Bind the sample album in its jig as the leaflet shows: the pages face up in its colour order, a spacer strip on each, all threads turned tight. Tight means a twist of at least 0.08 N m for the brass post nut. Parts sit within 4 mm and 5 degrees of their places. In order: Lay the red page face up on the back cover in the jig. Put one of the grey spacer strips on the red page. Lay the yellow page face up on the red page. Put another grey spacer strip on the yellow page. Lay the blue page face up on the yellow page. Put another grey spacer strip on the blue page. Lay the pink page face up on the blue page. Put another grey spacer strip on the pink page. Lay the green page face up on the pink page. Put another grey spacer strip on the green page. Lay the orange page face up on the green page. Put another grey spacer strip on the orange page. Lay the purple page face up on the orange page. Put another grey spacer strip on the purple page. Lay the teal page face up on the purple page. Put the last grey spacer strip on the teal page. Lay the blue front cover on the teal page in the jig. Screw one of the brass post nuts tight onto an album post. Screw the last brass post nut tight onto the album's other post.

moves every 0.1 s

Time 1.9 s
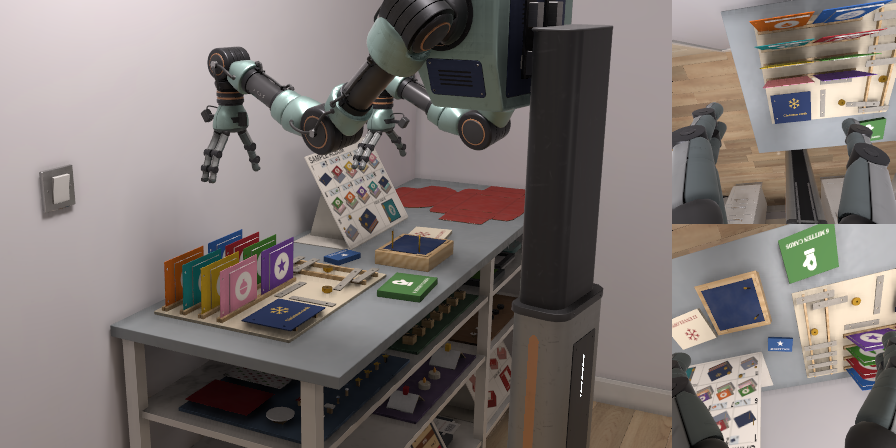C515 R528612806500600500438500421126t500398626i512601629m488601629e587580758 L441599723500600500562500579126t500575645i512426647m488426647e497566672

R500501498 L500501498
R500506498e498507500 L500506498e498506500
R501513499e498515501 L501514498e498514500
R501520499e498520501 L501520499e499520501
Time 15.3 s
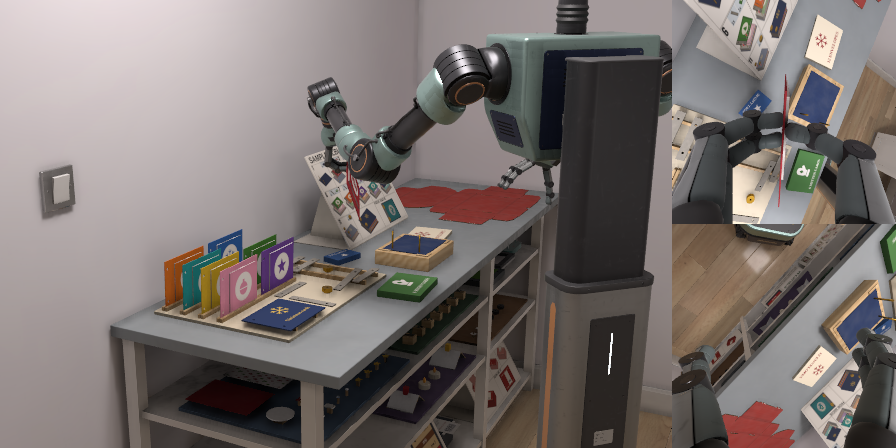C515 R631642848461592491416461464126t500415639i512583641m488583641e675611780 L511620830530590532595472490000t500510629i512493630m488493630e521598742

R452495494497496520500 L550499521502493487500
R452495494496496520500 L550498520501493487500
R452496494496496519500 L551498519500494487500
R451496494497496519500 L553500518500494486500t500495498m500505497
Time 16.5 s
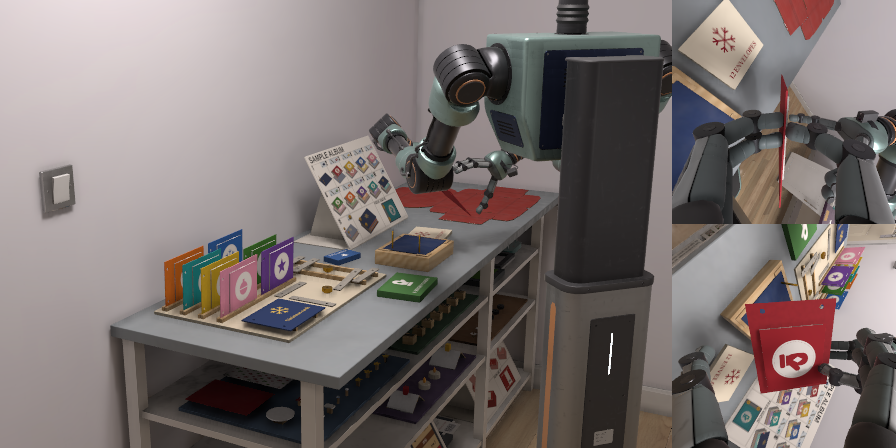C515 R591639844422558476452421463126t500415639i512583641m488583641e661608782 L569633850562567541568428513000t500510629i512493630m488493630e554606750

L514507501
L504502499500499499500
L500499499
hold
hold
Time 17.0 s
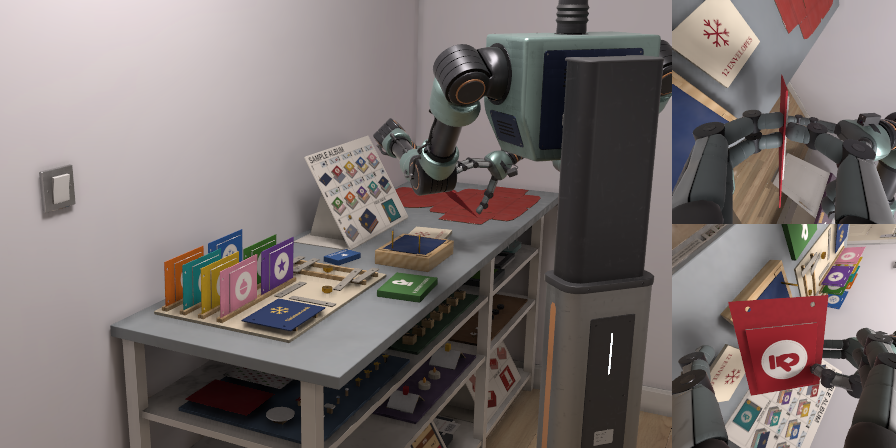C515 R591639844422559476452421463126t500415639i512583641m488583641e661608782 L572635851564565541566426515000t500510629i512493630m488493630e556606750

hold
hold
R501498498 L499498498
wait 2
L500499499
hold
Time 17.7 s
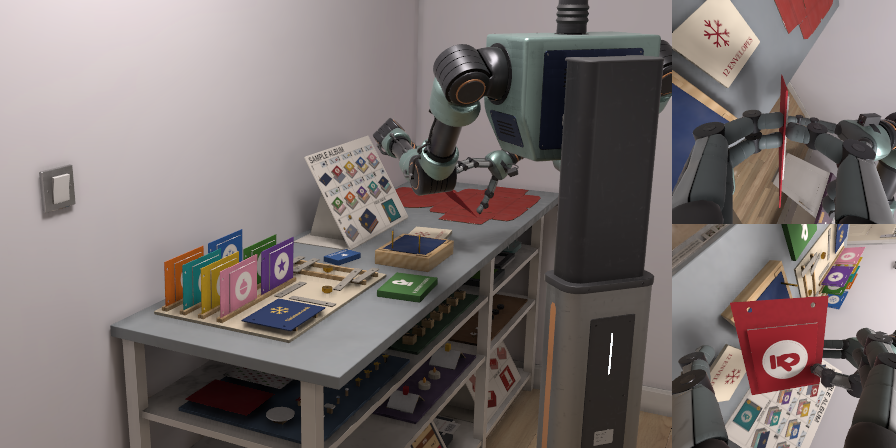C515 R591638844423559476452421463126t500415639i512583641m488583641e661608781 L572635851564565541566426515000t500510629i512493630m488493630e555606750

R500499498501500500500t500504503i500498502m500498502
R496502496502501498500i500497502m500497502
R492505495502501495500t500505503i500496503m500496503
R488507493503501493500t500505503i500495503m500495503
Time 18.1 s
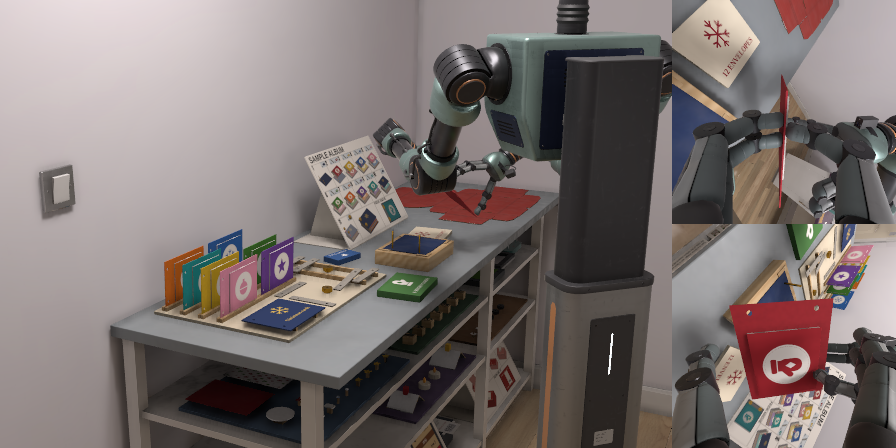C515 R589640843425562478448424461126t500420642i512581643m488581643e659609780 L572635851563565541566426515000t500510629i512493630m488493630e555606750

R486508493504501491500i500496503m500496503
R488508493503502492500t500503502i500495503m500495503
R491505495502502495500t500503501i500494502m500494502
R496503497502501497500t500503501i500493501m500493501
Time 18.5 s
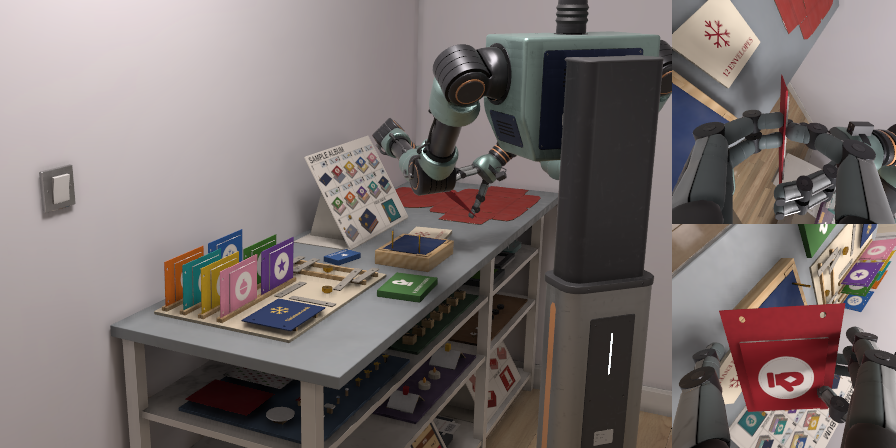C515 R585643841430570482440430460126t500423645i512575646m488575646e654609776 L572635851564565541566426515000t500510629i512493630m488493630e555606750

R499500498501500499500t500503501i500495501m500495501
Rt500503500i500494500m500494500
Rt500503500i500495500m500495500
Rt500505500i500495500m500495500
Rt500505500i500495500m500495500
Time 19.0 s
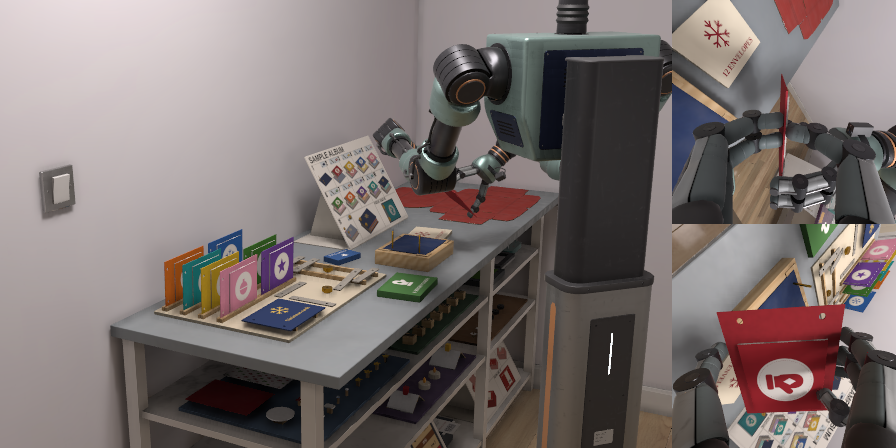C515 R585644841431570483440431459120t500429645i512566647m488566647e653609776 L572635851563565541566426515000t500510629i512493630m488493630e555606750

Rt500505500i500495500m500495500
Rt500501501i500499501m500499501
Rt500506502i500496501m500496501
Rt500511503i500492502m500492502
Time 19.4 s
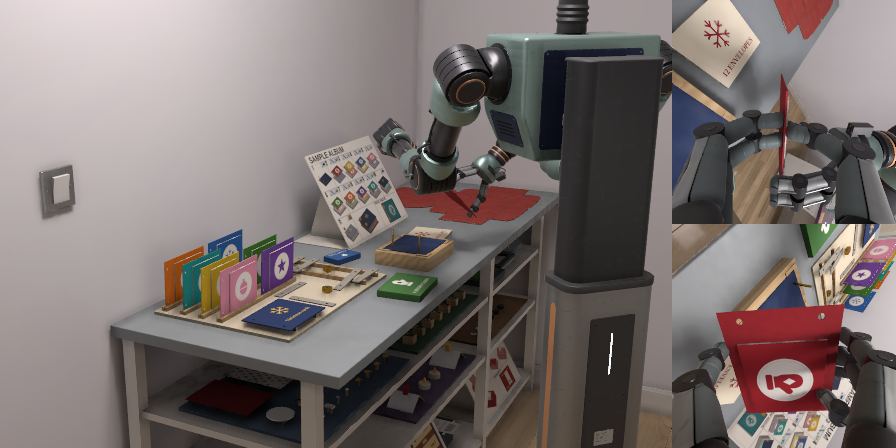C515 R585644841431570483440431459116t500431646i512564647m488565647e653609776 L572635851563565542566426515000t500510629i512493630m488493630e555606750

Rt500512503i500491502m500490502
Rt500512503i500489502m500489502
Rt500513503
hold
Lt500496497m500503498
Lt500499499i500501499m500501499
R502501500 L500498498t500501500i500499500m500499500
R508507504499502498500 L499497498t500502500i500498500m500498500
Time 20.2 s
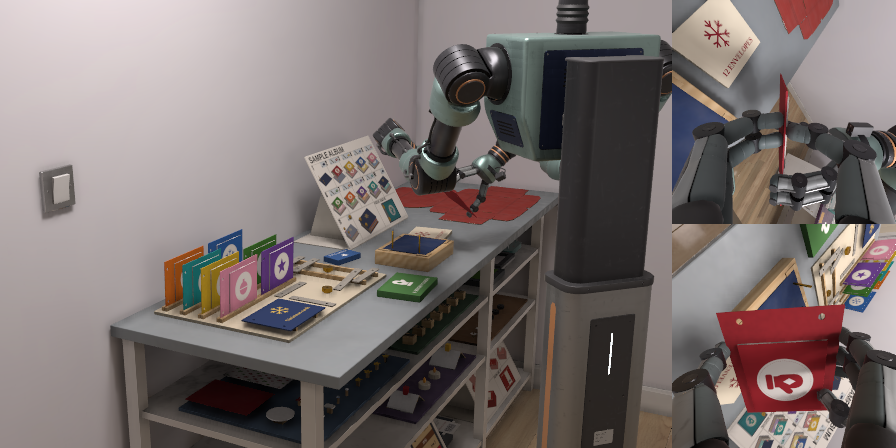C515 R585644841431570483440431459115t500432646i512563647m488564647e653609776 L572635851563565542566426515001t500510630i512492630m488492630e555606750

R514512508499505496500 L498496497t500503500i500497500m500497500
R514510508498510494500 L494492495t500505500i500495500m500495500
R511505506496514492500 L489489491500501500500t500508500i500491500m500491500
R509502504496516490500 L483489486500504503500t500506500
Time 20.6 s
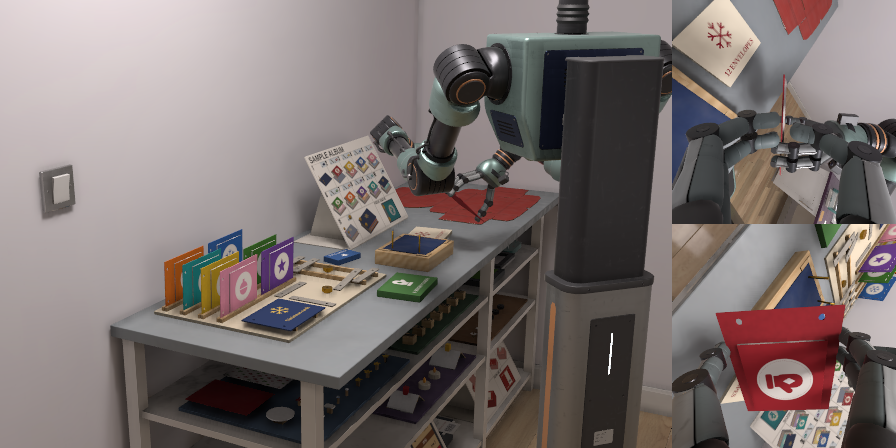C515 R590648844435575489430435470115t500432646i512563647m488564647e655610776 L570632849564565541566426515012t500516630i512487630m488487630e554607749

R509501504496517490500 L480492482500508507500
R509502505496517490500 L483501483500512510500
R509503506496517490500 L488509486500515512500
R509503506496516490500 L491513487500516513500
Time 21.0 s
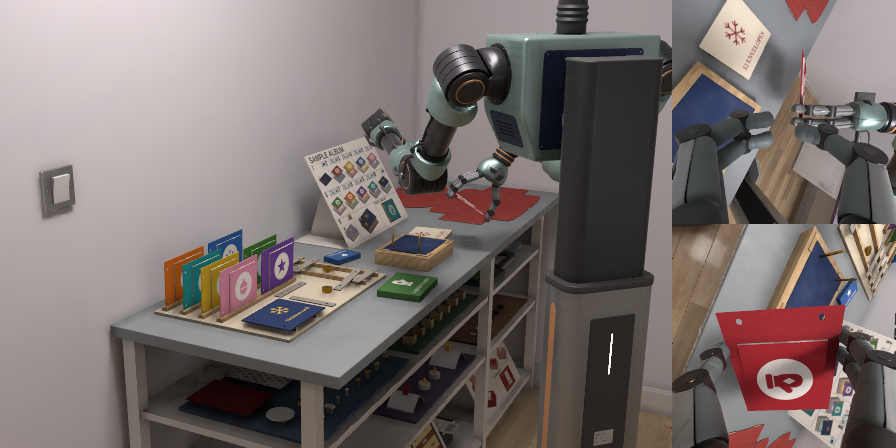C515 R593649847444583497418444490115t500432646i512563647m488564647e653611774 L563632843561572534575434506020t500519630i512482630m488482630e550606749

R510502505496516490500 L492513487500515513500
R510501505496516490500 L491513486500515512500
R509502505496517489500 L491513486500516513500
R508502505496516490500 L490513486500516513500
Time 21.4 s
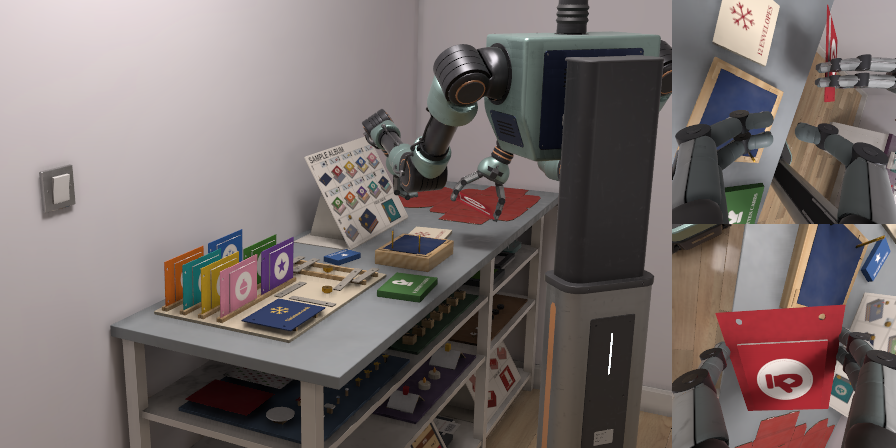C515 R598651850459591504411458517115t500432646i512563647m488564647e650610773 L558639837552583519586450485021t500520630i512482630m488482630e550605751

R509503505496516490500 L491513487500515513500
R510502506496516490500 L491514486500515513500
R509502506495516490500 L492514486500515513500
R509502505495516490500 L491513486500515513500
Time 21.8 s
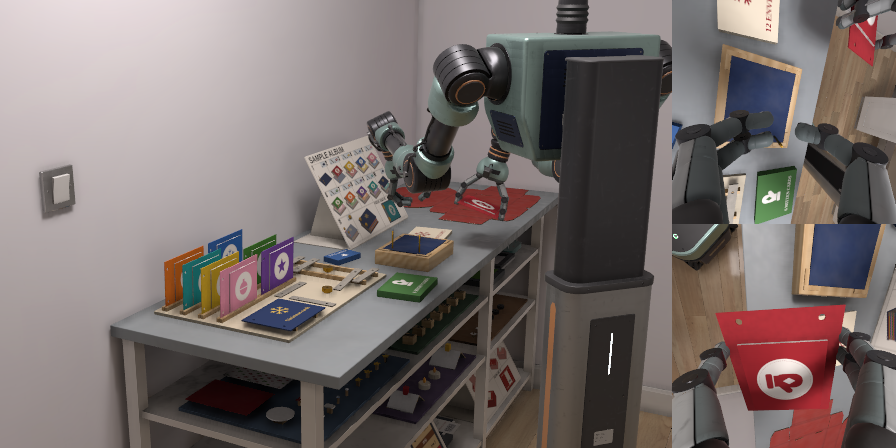C515 R602653853473596506412473540115t500432646i512563647m488564647e648607776 L554645832539592510588467465021t500520630i512482630m488482630e553606750

R509502505496516490500 L491513486500515513500
R509503505496517489500 L491514485500515513500
R509503506496516490500 L492514486500515512500
R509502506496515490500 L492513486500516513500
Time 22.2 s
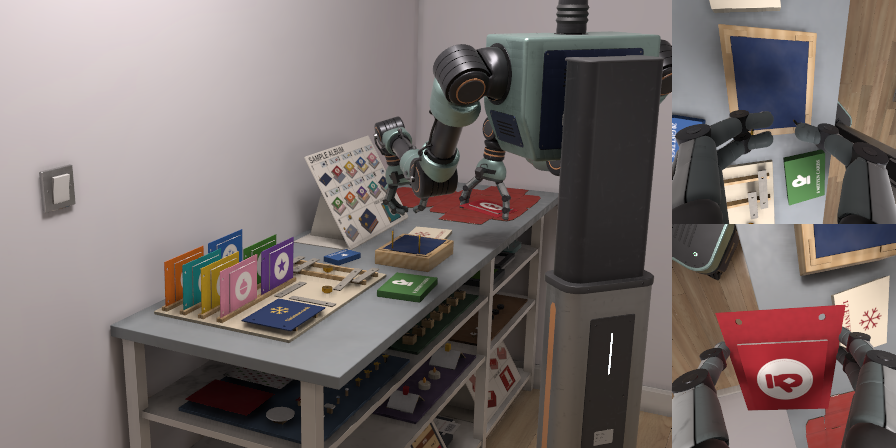C515 R606655855489599504421489561115t500432646i512563647m488564647e645603780 L549651826523597503583482447021t500520630i512482630m488482630e556608748

R509502506497515491500 L491514486500516513500
R506501504498511493500 L491513487500514512500
R504500502498508495500 L492512487500513511500
R502499500 L494509489500511509500
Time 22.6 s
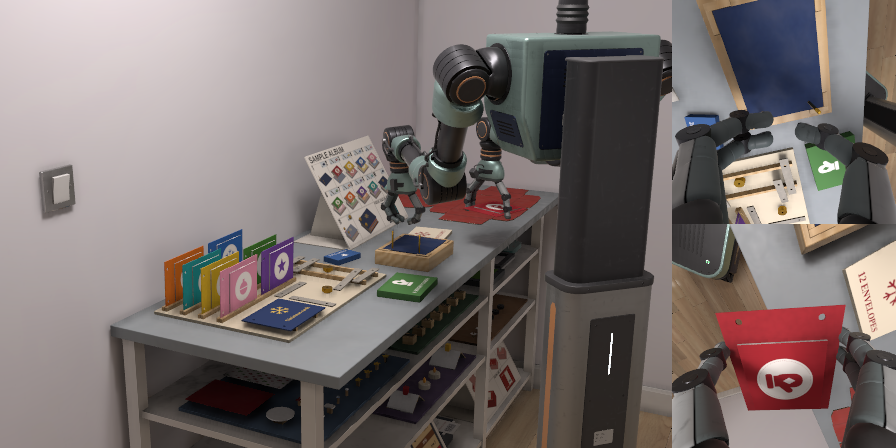C515 R609656857499600501431499573115t500432646i512563647m488564647e643597785 L546657822508600500573494432021t500520630i512482630m488482630e561611744

L496506492500508507500
hold
hold
hold
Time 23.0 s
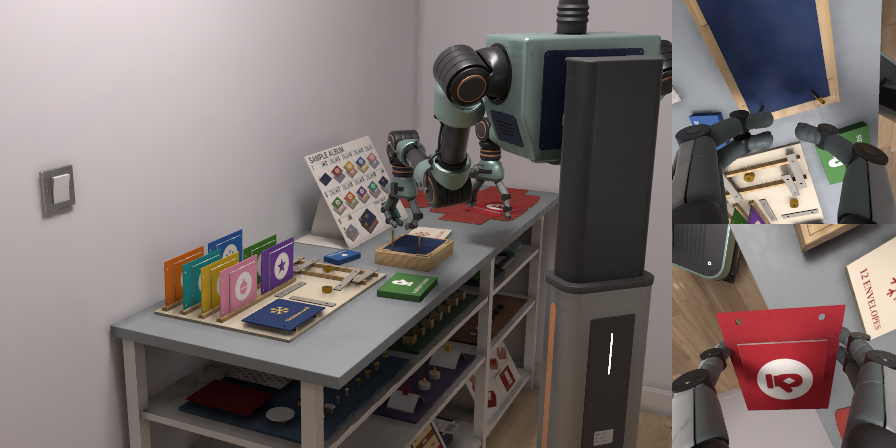C515 R609656857500600500433500574115t500432646i512563647m488564647e643597785 L544659819500600500566500425021t500520630i512482630m488482630e564612743

hold
B500500501
B499501509
B496504525
B493506543
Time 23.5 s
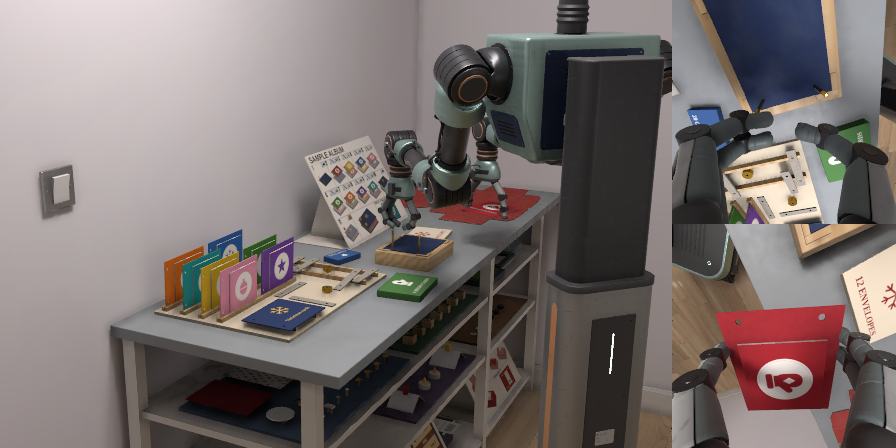C515 R606656857500600500432500573115t500432646i512563647m488564647e640597785 L542659818500600500568499426021t500520630i512482630m488482630e562612740

L498499497501500500500 B491508556
B490509564
R500498498 B489510569
B490510566
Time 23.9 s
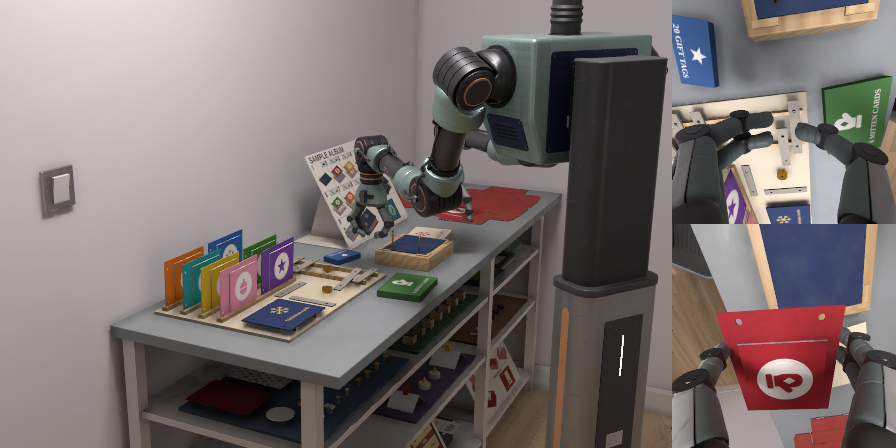C515 R579656847500600500421500561115t500432646i512563647m488564647e623597781 L522659797500600500579500438021t500520630i512482630m488482630e554612723

B491509560
B493506546
B496504529
hold
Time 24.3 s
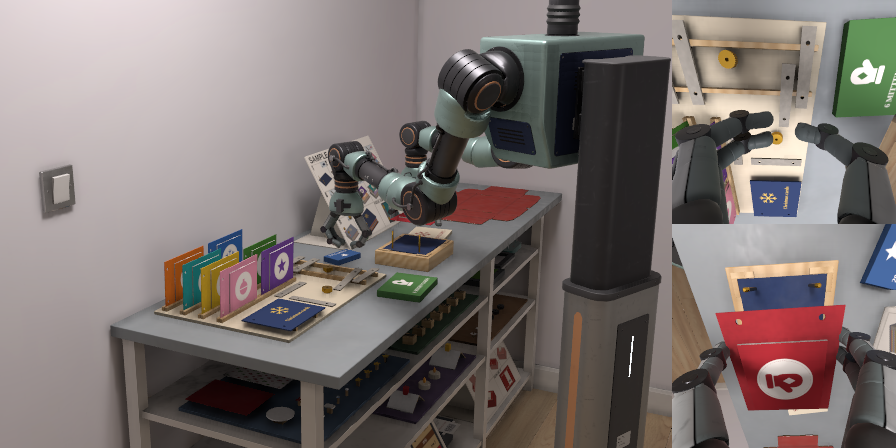C515 R553656832501600501412500547115t500432646i512563647m488564647e610597776 L505659774500600501588500452021t500520630i512482630m488482630e550612709

hold
hold
hold
hold
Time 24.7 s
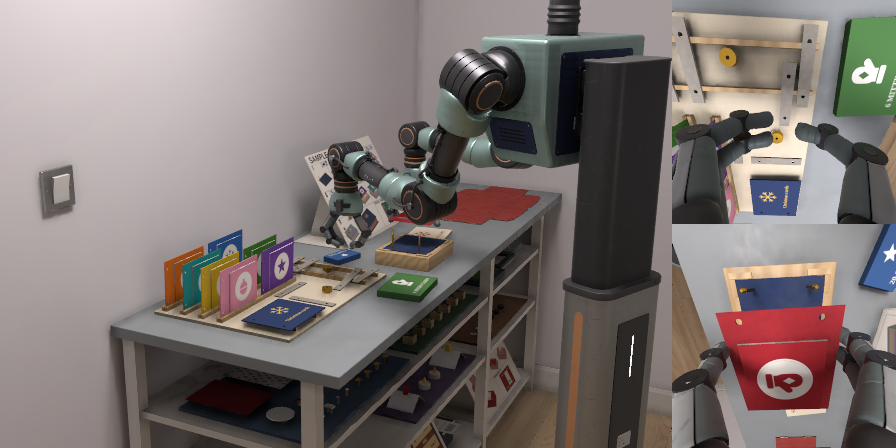C515 R553656833500600500412500547115t500432646i512563647m488564647e610597776 L505659775500600500588500452021t500520630i512482630m488482630e549612709

hold
hold
hold
hold
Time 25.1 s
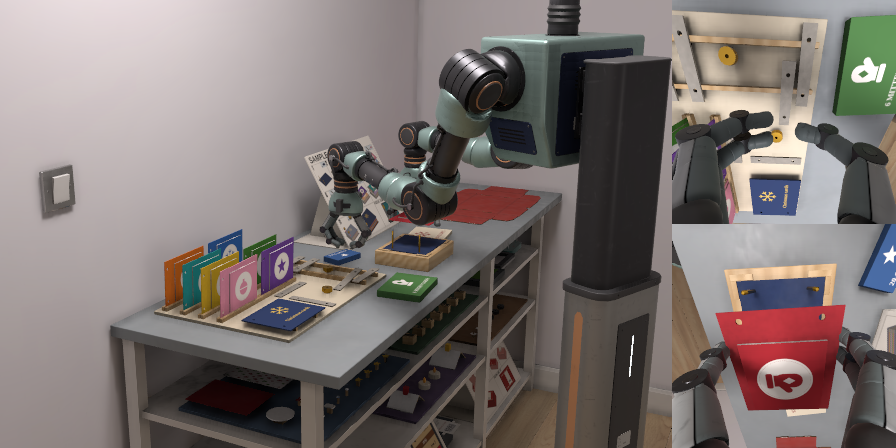C515 R553656833500600500412500547115t500432646i512563647m488564647e610597776 L505659774500600500588500452021t500520630i512482630m488482630e550612709

hold
hold
hold
hold
R500499498 L501507499
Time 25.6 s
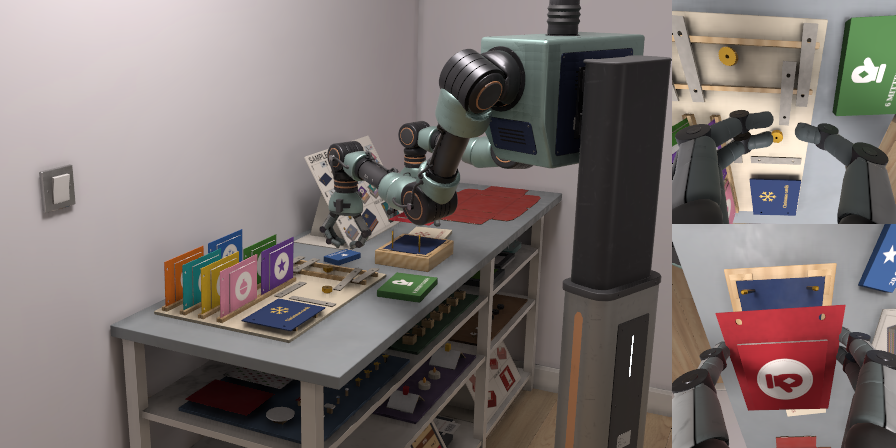C515 R553656833500600500412500547115t500432646i512563647m488564647e610597776 L505659775500600500588500452021t500520630i512482630m488482630e550612709

R500499497 L501515498
L501522497
L500523497
L500521497
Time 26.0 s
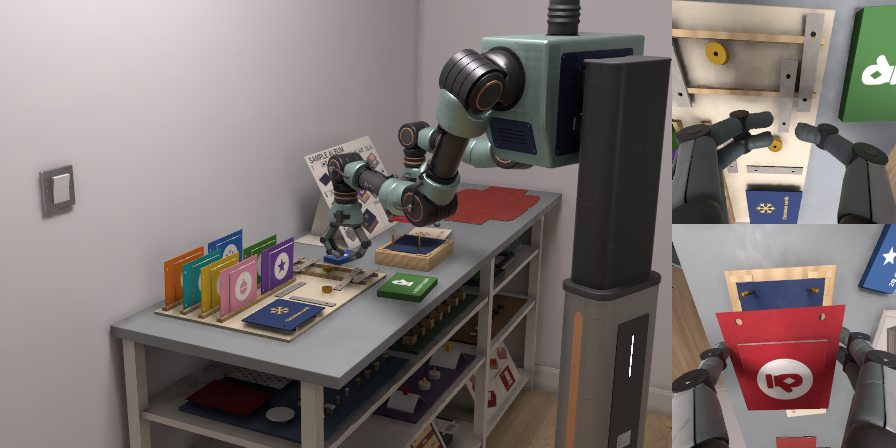C515 R553656832500600500412500547115t500432646i512563647m488564647e610597776 L505666774500600500588500452021t500520630i512482630m488482630e549613708

L500515498
L501507499
L501502499500499500500
hold
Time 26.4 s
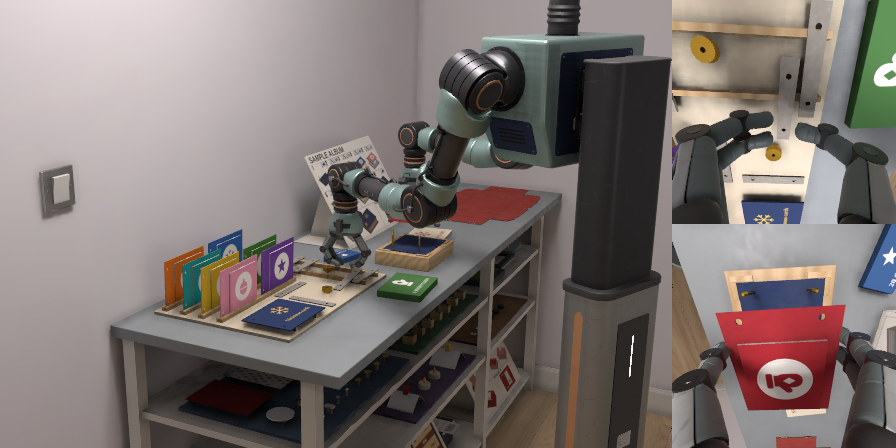C515 R553656832500600500412500547115t500432646i512563647m488564647e610597776 L505672773500600500588500453021t500520630i512482630m488482630e549613707

hold
hold
R498501493501501500500 L499503497503501499500
R495504488501501499500 L497507493506501497500
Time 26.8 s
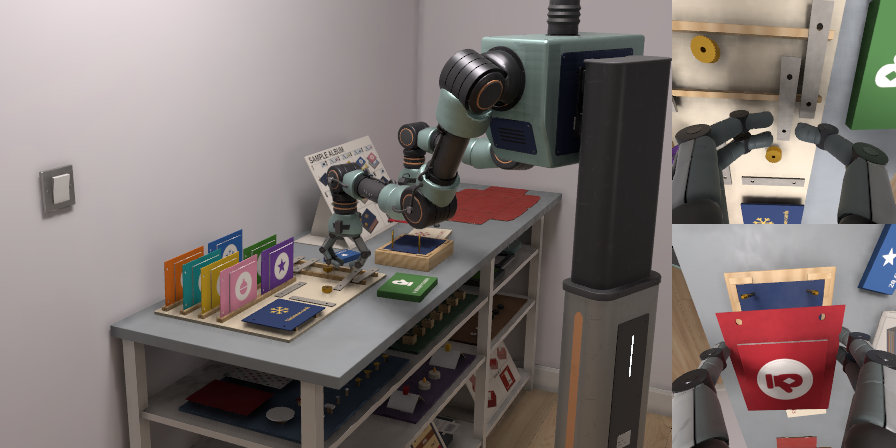C515 R552656831500600501412500548115t500432646i512563647m488564647e610598775 L504673773501600503588500452021t500520630i512482630m488482630e549614706

R494506485501501498500 L496510490508501496500
R495506488 L496511489509501496500
R497508492501501499500 L496513490509501496500
R500509497 L497513493507501496500
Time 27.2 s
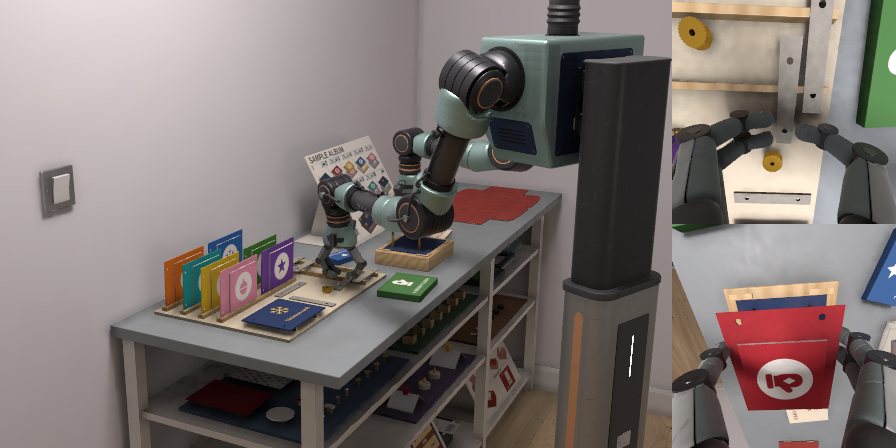C515 R550659827502600502413501548115t500432646i512563647m488564647e608598772 L503678770507599513587501451021t500520630i512482630m488482630e546617698

R501510499 L500513497
R502509500501500499500 L502512500502500499500
R501505500 L502508501501500500500
R501501499501500500500
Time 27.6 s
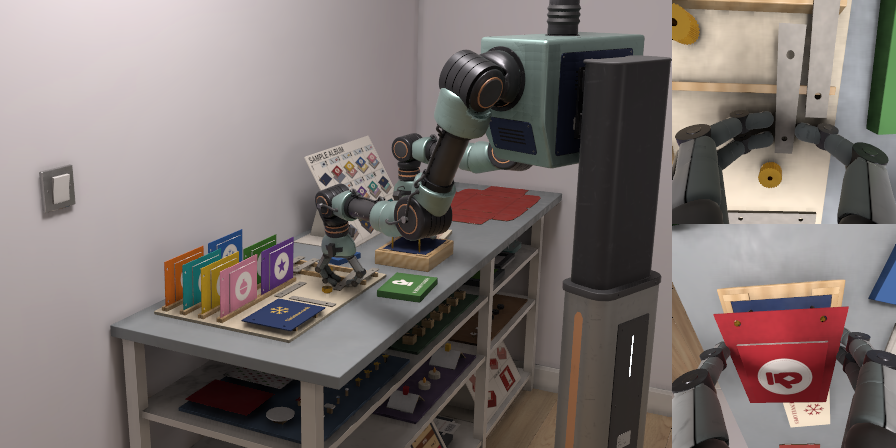C515 R550663827504600503413502549115t500432646i512563647m488564647e607597773 L503683770509598517587500451021t500520630i512482630m488482630e545618696

hold
hold
R502500500500500499500t500511502i500492501 Lt500495500i500504500m500504500
R502501500501499498500t500510502m500491502 Lt500494500i500505500m500505500
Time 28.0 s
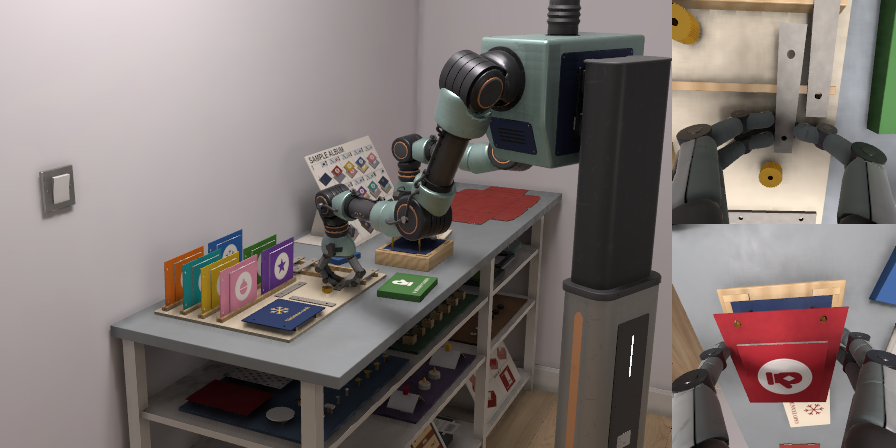C515 R550664827504600503413502549115t500431646i512562647m488563647e607597772 L502683770509598517587500451017t500517630i512483630m488483630e545618696

R502501500501499498500t500509502i500493501
Rt500509502i500494501m500492501 Lt500500499i500500499m500501500
Ri500495501m500493501 Lt500498498i500501499m500501499
Rt500508502 Li500502499m500502499
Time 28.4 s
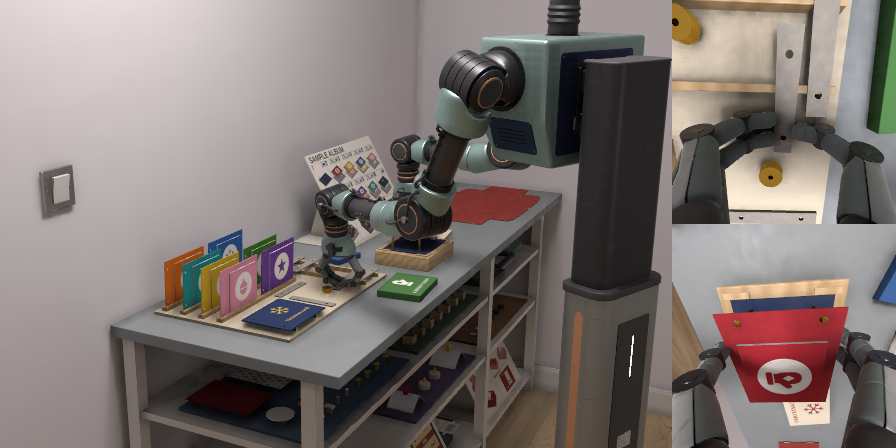C515 R550664827506600504412503548115t500431646i512562647m488563647e607597773 L502683770509598517587500451015t500516629i512484630m488484631e545618696

R501498499 Lt500497498
Lm500503499
R501503499i500495501 L501496499
R501510499502501499500 L500490498
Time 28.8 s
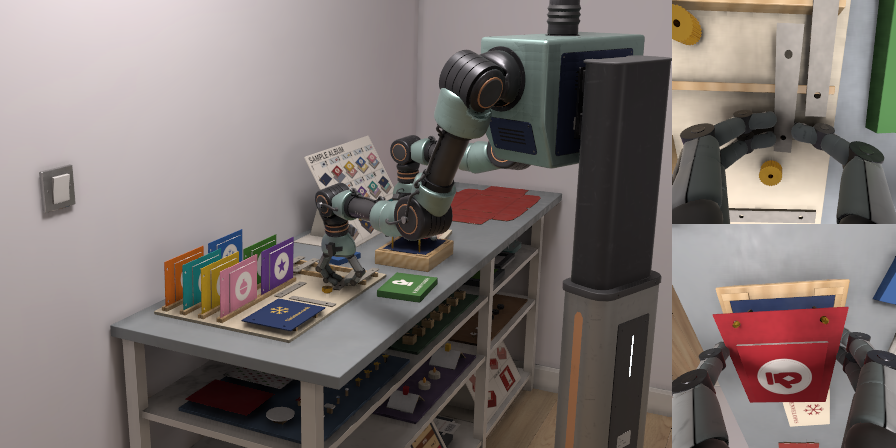C515 R550665827506600504412503548115t500431646i512562647m488563647e607597773 L503682769509598517587500451014t500516629i512485630m488485630e545618696

R501514499m500494501 L500481498500501500500t500497499i500503499
R500513498502500499500 L501470500
R501510499502500499500 L502469503500506501500
L502478507499513502500
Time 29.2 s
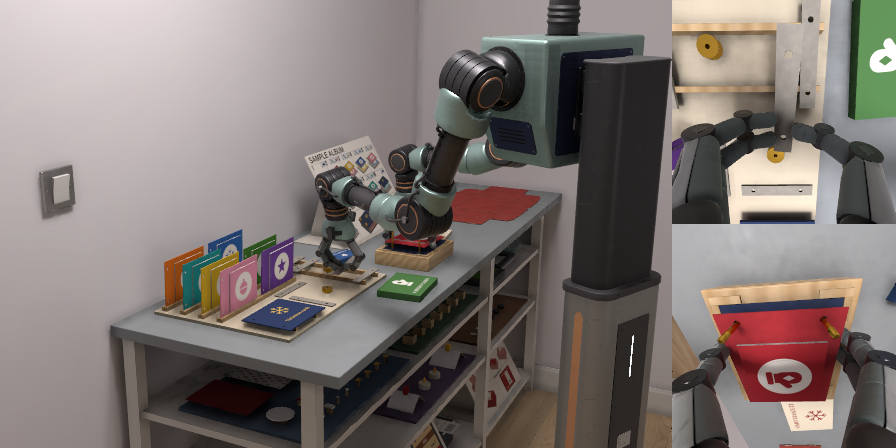C515 R550671827508599507413503549115t500431646i512563647m488564647e606595773 L503671770509598516584501445014t500516629i512485630m488485630e545618696

L502487508498518503500m500503499
L502491509498520503500
L502491509499520503500
L502491508499520502500
